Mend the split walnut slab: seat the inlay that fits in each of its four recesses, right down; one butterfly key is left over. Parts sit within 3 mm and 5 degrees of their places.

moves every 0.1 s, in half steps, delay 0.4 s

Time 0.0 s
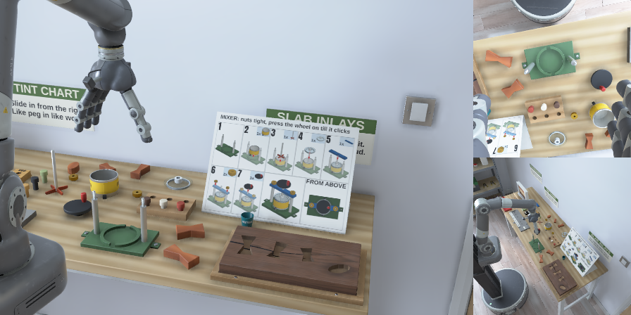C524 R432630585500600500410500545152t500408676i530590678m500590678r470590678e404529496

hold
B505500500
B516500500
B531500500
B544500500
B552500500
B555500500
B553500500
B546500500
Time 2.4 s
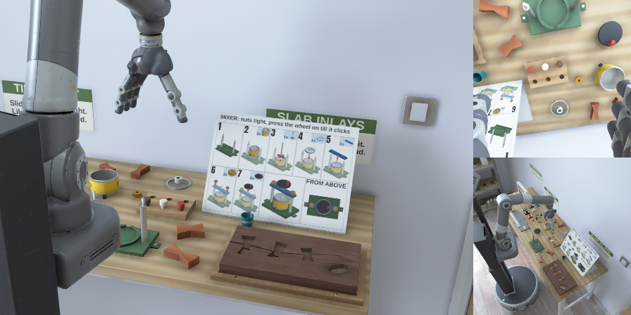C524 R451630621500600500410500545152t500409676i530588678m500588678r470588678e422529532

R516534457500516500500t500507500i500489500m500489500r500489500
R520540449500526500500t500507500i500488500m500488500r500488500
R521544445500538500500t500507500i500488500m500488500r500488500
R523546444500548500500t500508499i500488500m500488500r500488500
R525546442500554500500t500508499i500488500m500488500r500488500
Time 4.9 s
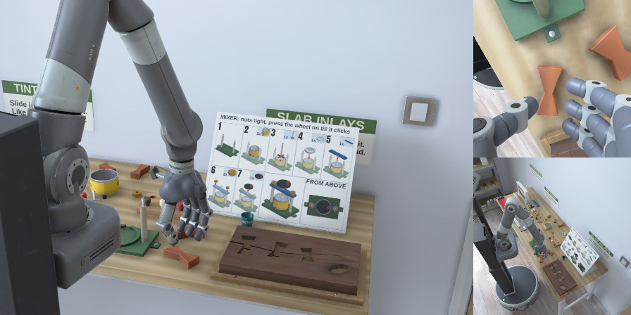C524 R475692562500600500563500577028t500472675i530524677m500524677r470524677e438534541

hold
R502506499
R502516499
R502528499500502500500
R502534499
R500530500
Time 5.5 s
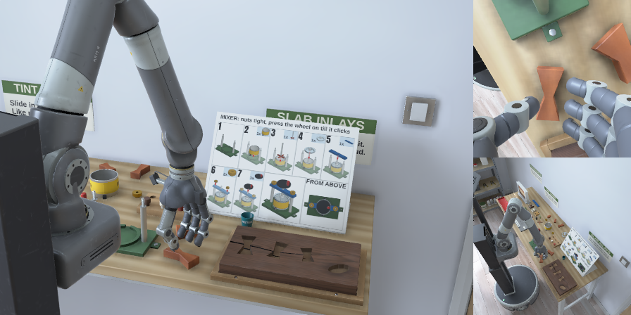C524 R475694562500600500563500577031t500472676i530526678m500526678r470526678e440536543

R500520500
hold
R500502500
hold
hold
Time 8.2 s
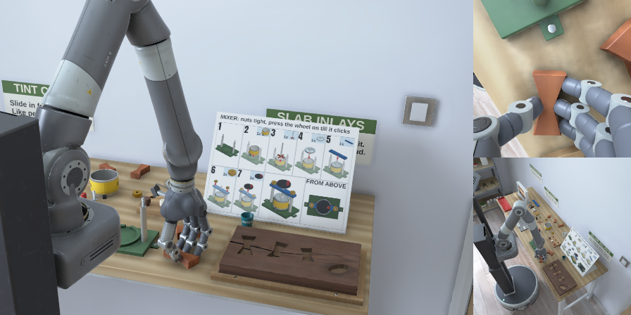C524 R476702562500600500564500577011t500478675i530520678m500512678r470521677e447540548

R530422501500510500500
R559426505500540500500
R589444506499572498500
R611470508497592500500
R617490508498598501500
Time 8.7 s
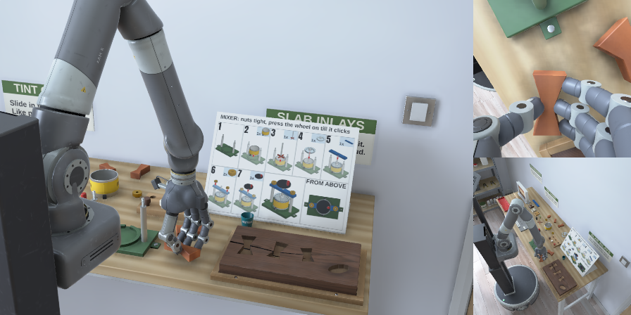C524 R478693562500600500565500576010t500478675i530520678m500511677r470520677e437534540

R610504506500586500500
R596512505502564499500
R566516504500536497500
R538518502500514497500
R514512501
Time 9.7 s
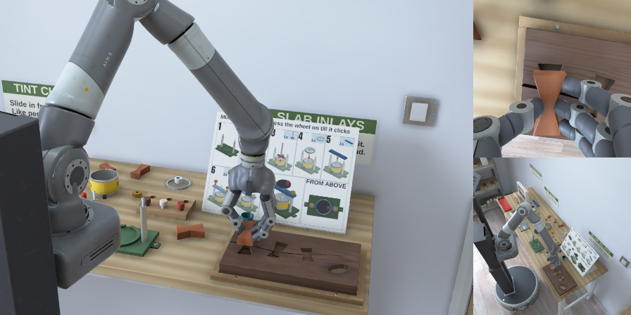C524 R517686565500600500599500486010t500478675i530520678m500511677r470520677e449546556

R500520503
R500524503499500498500
R500520500499500498500
R500514500
R500510500
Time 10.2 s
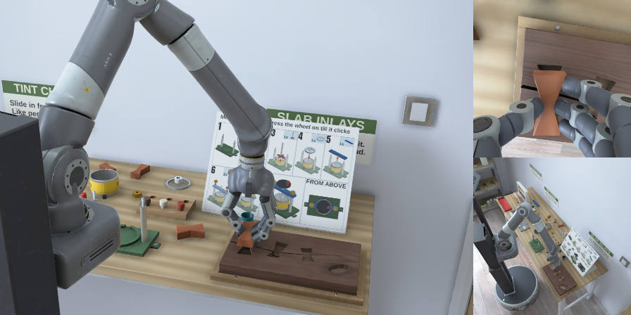C524 R517688565501600500599499487010t500478675i530520678m500511677r470520677e450547557

R500508500
R500508500
R500506500
hold
hold
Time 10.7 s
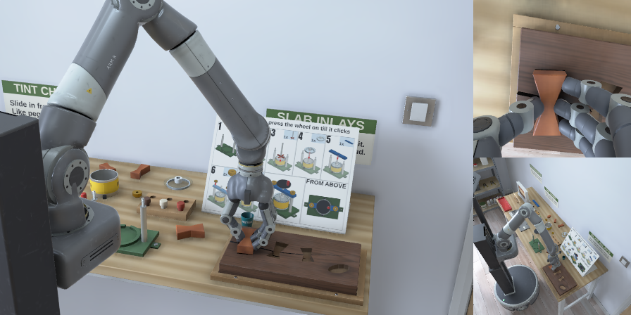C524 R517693565502600500599498487010t500478675i530520678m500511677r470520677e451549559

hold
R500502500t500506498i500496499m500496499r500496499
Rt500499500i500499500m500499500r500499500
Rt500498500i500501500m500501500r500501500
R500498500t500497500i500503500m500503500r500503500
R497494500t500496500i500504500m500504500r500504500
R498488501t500492500i500508500m500512500r500508500
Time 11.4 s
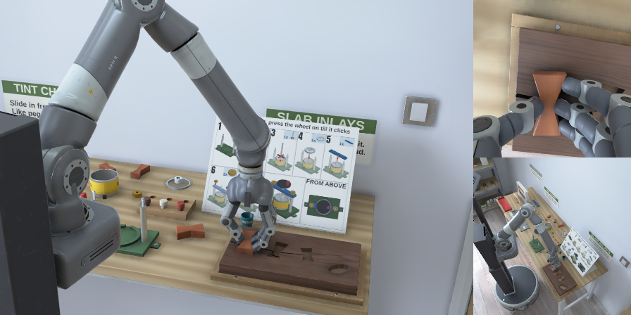C524 R517694565502600500599498487011t500478675i530520678m500512678r470521678e452550559

R494472505i500508500m500516500
R483454514t500495501r500505500
R457448536500496500500t500497501e441472492
R433454557500490500500m500503500
R415468573500480500500
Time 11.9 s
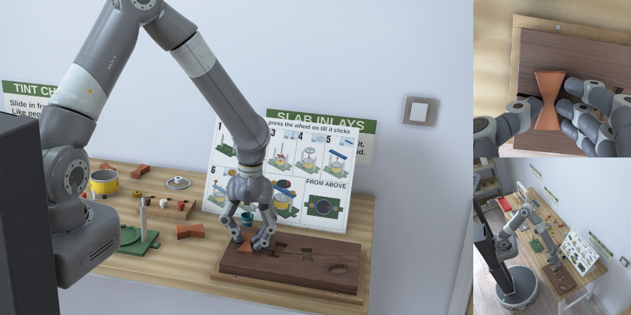C524 R517692566502600500599498487026t500471675i530527678m500520678r470527678e450548558

R407484579498470501500
R405494583498458501500
R405500583498448501500
R404502582500436503500
R404500582501428502500
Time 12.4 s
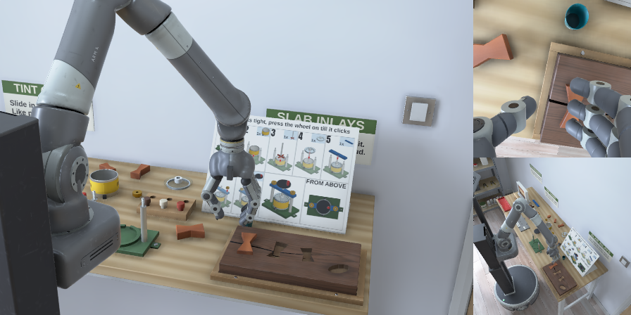C524 R501680580503600500600497498040t500467676i530531678m500530678r470530678e433541555

R404500582501424502500
R404500582498422501500
R404500582498424501500
R405500583501424502500e476512518
R406500580501422502500
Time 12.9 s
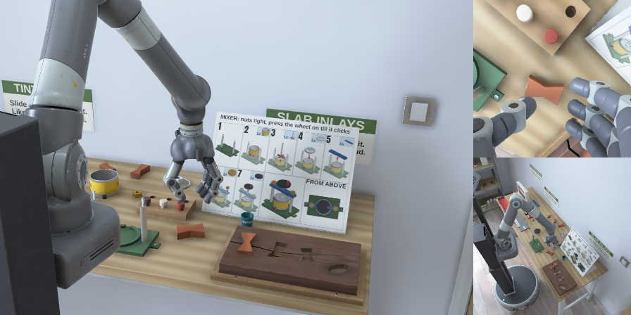C524 R474680602502600501584498554040t500467676i530531678m500531678r470530678e423539555

R404500582500422503500
R405500583501422502500
R404502582500424500500
R404500582500424500500
R405500583501422502500
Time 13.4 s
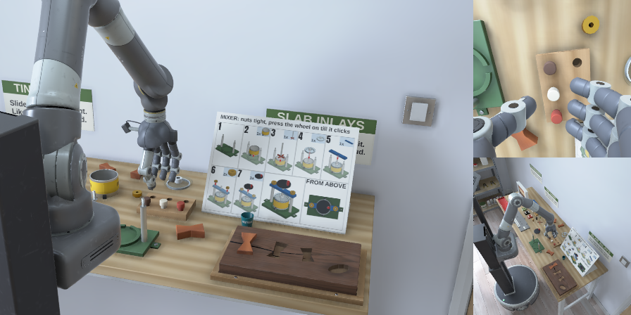C524 R447680625501600501524499597040t500467676i530531678m500531678r470531678e417543561

R405500583501422502500
R406500580500424500500
R404500582500424500500e476550546
R404500582501426502500e473558549
R404502582501434502500
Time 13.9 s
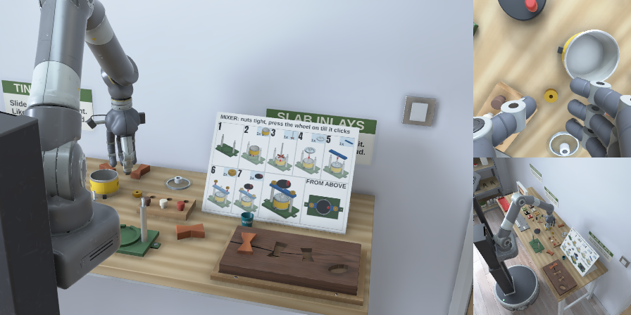C524 R420680648500600500450500587040t500467676i530531678m500531678r470531678e413552571

R407504582501444502500
R412510575501458502500
R419518569503468500500
R430534560503478500500
R443552551503486500500
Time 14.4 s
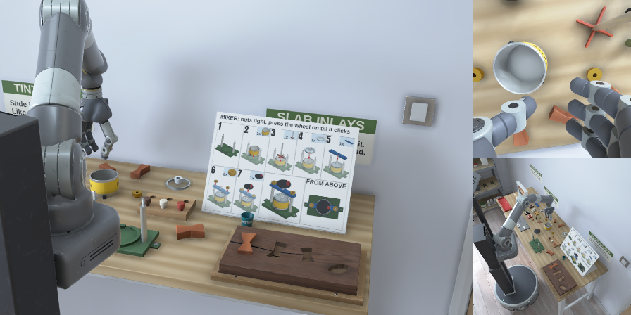C524 R393680671500600499407500536040t500467676i530531678m500531678r470531678e406571585

R463554534503492500500
R485542516
R497522505
hold
R501502502
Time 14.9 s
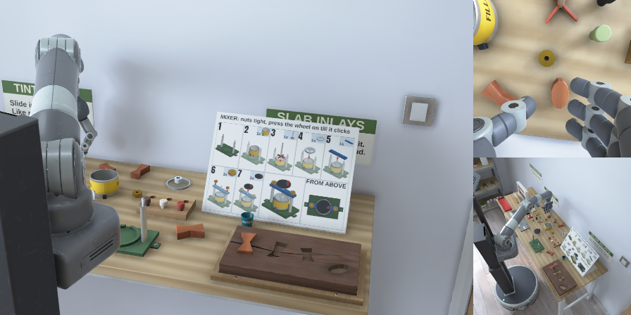C524 R374690687501600499401501512040t500467676i530531678m500531678r470531678e397598595

hold
hold
R500502500
R503510500
R503522500
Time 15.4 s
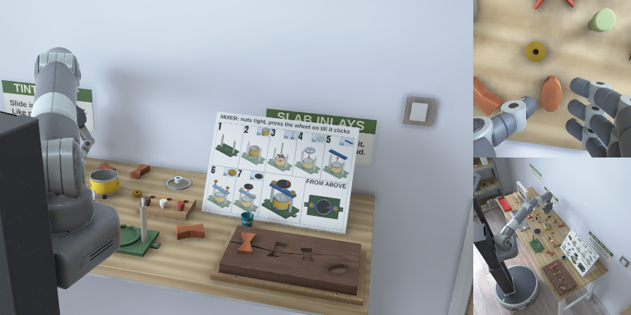C524 R373694688500600500401500511040t500467676i530531678m500531678r470531678e396600596

R503532500
R500530500
R500522500
R500512500
hold
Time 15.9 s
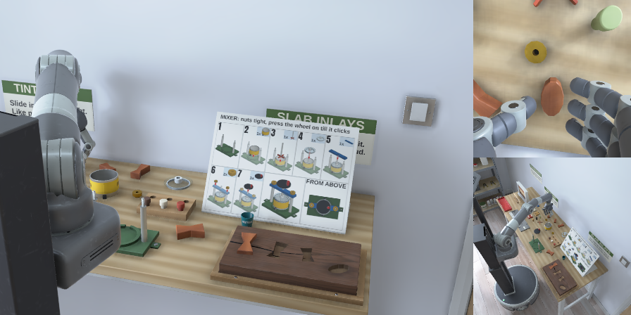C524 R373699689500600500401500511040t500467676i530531678m500531678r470531678e396603596

hold
Rt500501500i500499500m500499500
Rt500505500i500495500m500495500r500496500
hold
Rt500505500i500495500m500495500r500496500
Rt500505500i500495500m500495500r500496500
Rt500501500i500495500m500499500r500496500
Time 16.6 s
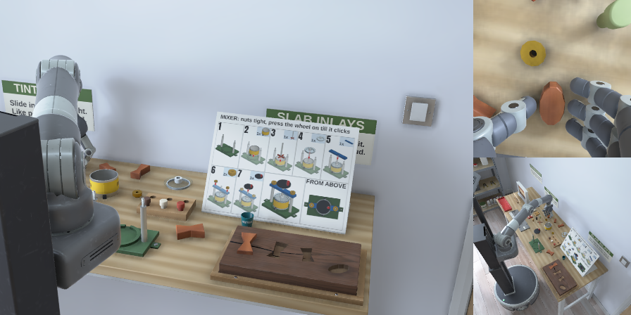C524 R373702689500600500401500511037t500469676i530529678m500529678r470530678e396605597

Ri500495500m500501500r500496500
Ri500495500r500496501
Ri500495500r500496501
Ri500495500m500499500r500495500
Ri500495500r500494500
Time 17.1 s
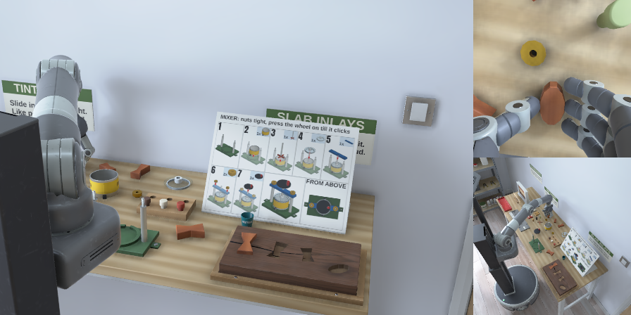C524 R373702689500600500401500511031t500472676i530522678m500526678r470523678e396605597

Ri500495500r500494500
Ri500500499r500494500
Rr500494500
Rt500505499i500497499m500497499r500498499
Rt500510497i500493499m500495499r500497498
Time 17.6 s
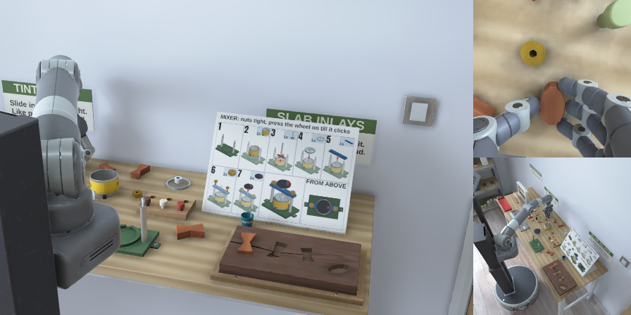C524 R373702689500600500401500511031t500472676i530515679m500527678r470516679e396605597

Rt500512496i500492498m500494498r500497497
R502492499r500495498
R502478499
R509452495t500511497
R522428486m500494499
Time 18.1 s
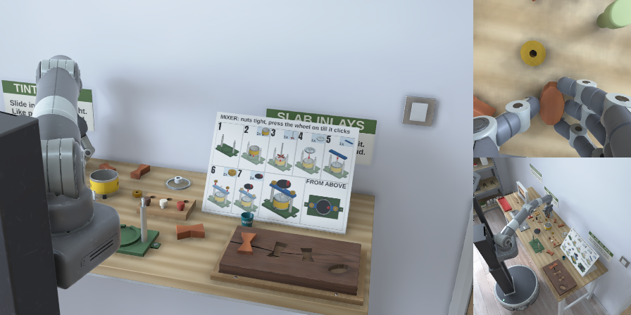C524 R373702689500600500401500511029t500473676i530514678m500525678r470514678e396605597

R546424474t500512496i500493497m500493498
R571440460498502501500t500513495i500492497r500493497
R588458449498506501500t500514495i500491497m500492498
R600474441497508500500
R607488435499508498500
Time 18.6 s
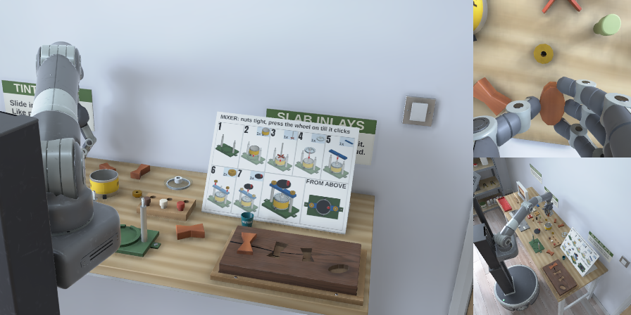C524 R378688686500600501401500511028t500474676i530514678m500525678r470514678e400589593

R610496432499510498500
R612498431497514500500e546442461
R611500429498518501500e541450462
R609500431500520500500
R609500431499520498500
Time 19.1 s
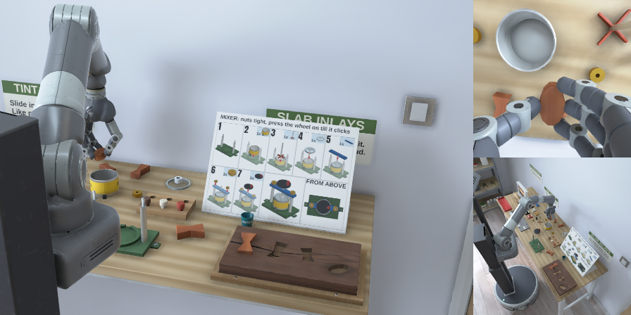C524 R409682667500600501402500520028t500474675i530514678m500525678r470514678e415565583

R609500428497520500500
R608500426497522500500
R607498428499522498500
R607498428500520500500
R605500426500520500500
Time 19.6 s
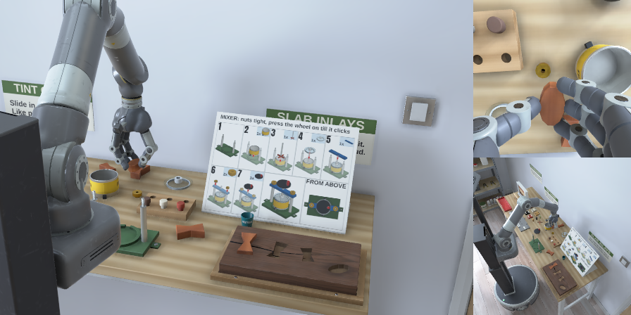C524 R437682650500600501407500536028t500474675i530514678m500525678r470514678e427553572

R607500425499522498500
R606500423497522500500
R604500425498522501500e535490473
R605500423500522500500
R603498423499522498500
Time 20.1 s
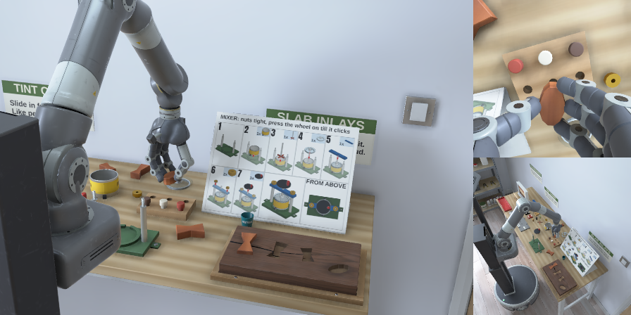C524 R466682629500600501416500555028t500474675i530514678m500525678r470514678e439546561

R601498422499520498500
R603500420499520498500
R603500420499522498500
R600500420500522500500
R599500419500522500500
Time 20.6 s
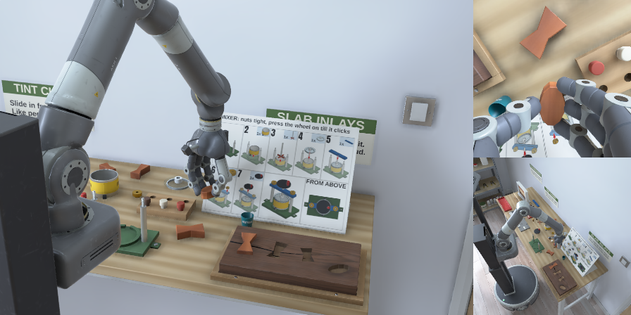C524 R495682608500600500429500571028t500474675i530514678m500525678r470514678e450544553

R600500417499522498500
R600500417499520498500e544516481
R600500417500518500500e546520480
R599500416500516500500e549522477
R598500414499514498500e550524473
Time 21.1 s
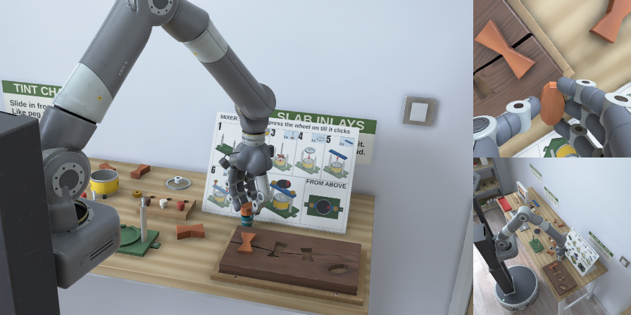C524 R524682585500600500446500584028t500474675i530514678m500525678r470514678e462546546

R596500416500512497500e552526472
R595502414502510499500e553530470
R592504417500508500500
R583508424
R566512439499502498500
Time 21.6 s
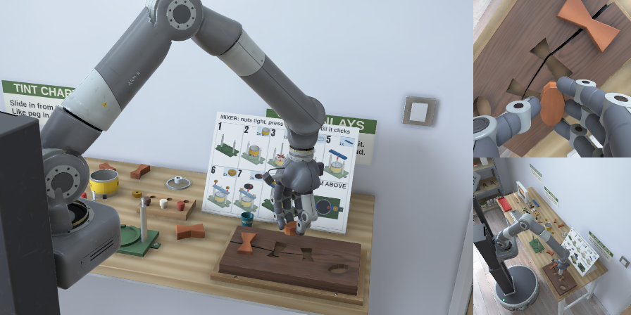C524 R551682562500600500459500591028t500474675i530514678m500525678r470514678e476553539

R540516461
R520514480
R506508495
R502500499
hold
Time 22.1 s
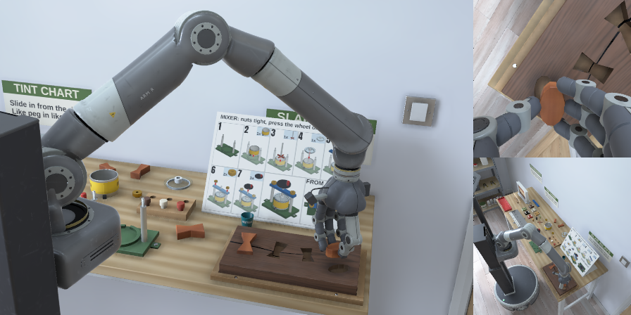C524 R571685543499600500463500593028t500474675i530514678m500525678r470514678e489562532

Rm500491497r500494498
R498502501
R497508500
R496516498501502502500
R497522497
R499524498500502503500
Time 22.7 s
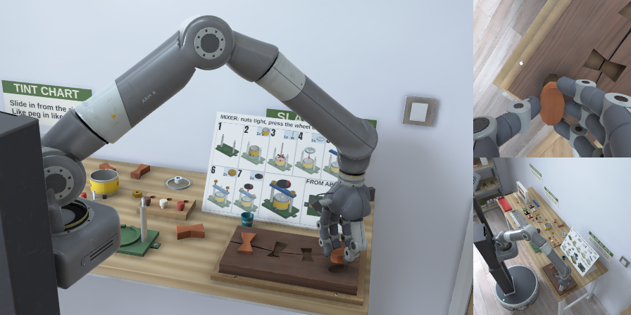C524 R572686543500600499463501593028t500474675i530514678m500525678r470514678e490563531

R497518500
R498512501
R500508500
R500508500
R500508500
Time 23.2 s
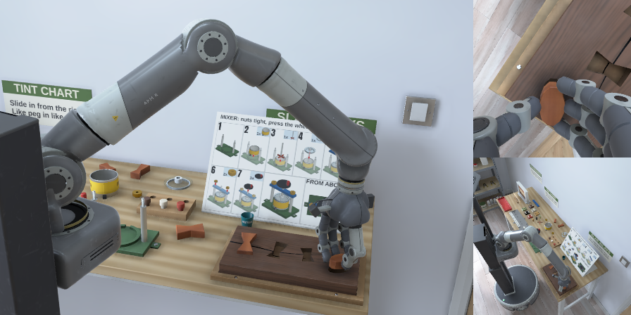C524 R572691542498600500464500593028t500474675i530514678m500525678r470514678e492566532

R500508500
hold
hold
hold
Rt500508498i500494498m500495499r500497499
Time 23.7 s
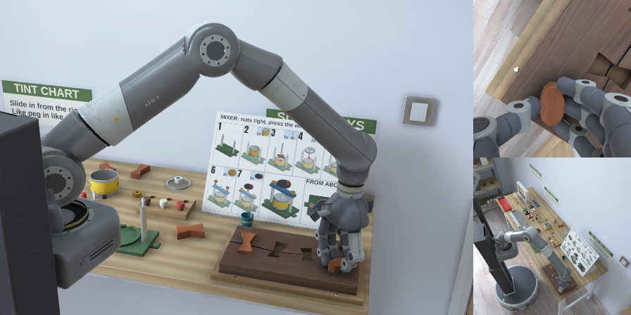C524 R571693542498600500464500593028t500474675i530514678m500525678r470514678e493567532

R500502500t500501500i500499500m500499500r500499500
Rt500499500i500501500m500501500r500501500
R500500500t500498500i500503500m500502500r500503500
R500496500t500497500i500504500m500504500r500504500
R498488501t500494500i500509500m500506500r500509500
R494468505t500492500i500515500m500507500r500516500
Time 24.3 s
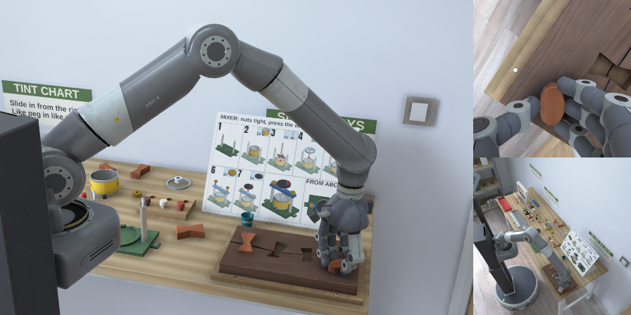C524 R572694542499600500464500593030t500473676i530515679m500526678r470514678e493567532

R482454513t500495500m500503500r500513500
R455448533500498500500t500499500i500507500m500500499
R428452554m500499500
R411466571500496500500m500499500
R404484576500492500500i500500499e437456530
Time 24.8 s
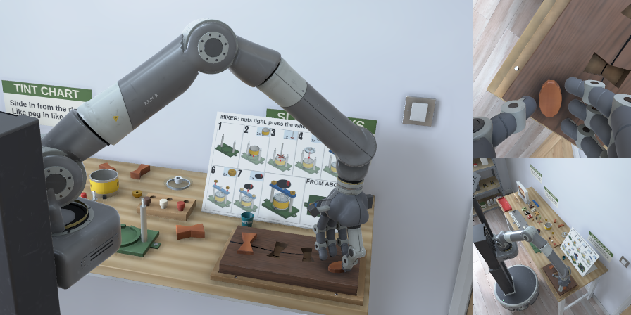C524 R570687544499600500464500593044t500465676i530529679m500533678r470529678e490563532

R403496577500490500500
R403498580501488502500
R404498582501484502500
R404500582502482499500
R405502583502480499500
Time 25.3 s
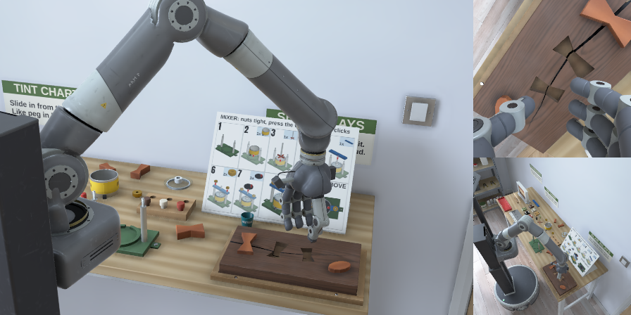C524 R546680562500600500459500591043t500466676i530531678m500532678r470532678e473549538

R405500586501480502500
R407500585501480502500
R409500585503480500500
R409498588502480499500
R409500588502480499500e459502532
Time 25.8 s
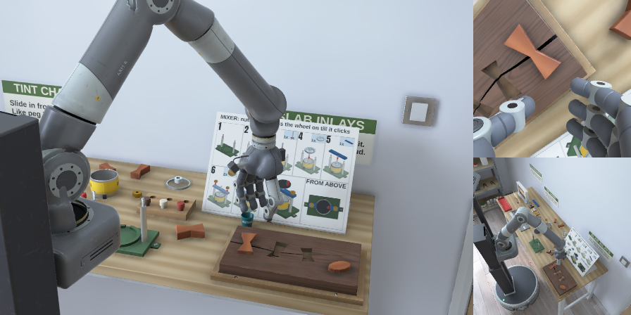C524 R519680585500600501444499583043t500466676i530531678m500532678r470532678e459544544

R411502589503480500500e463504534
R411500589503480500500e468508533
R413498589503480500500e470510533
R413500589503480500500
R415500591503480500500
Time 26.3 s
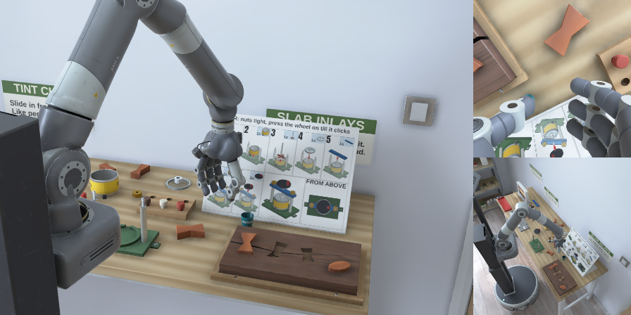C524 R494680610501600503429498570043t500466676i530531678m500532678r470532678e448543552

R416500593501478502500
R417500594503478500500
R417500594503480500500
R419500596503482500500
R420500597503482500500
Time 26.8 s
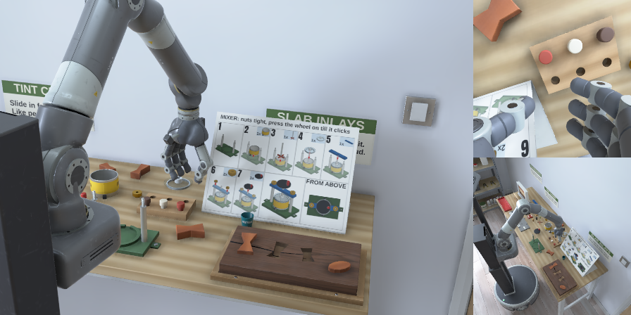C524 R470680635500600504416498554043t500466676i530531678m500532678r470532678e440548562

R420502597503484500500
R423504597503486500500
R424512596503488500500e461564556
R427524593503492500500e460574558
R440544577503494500500
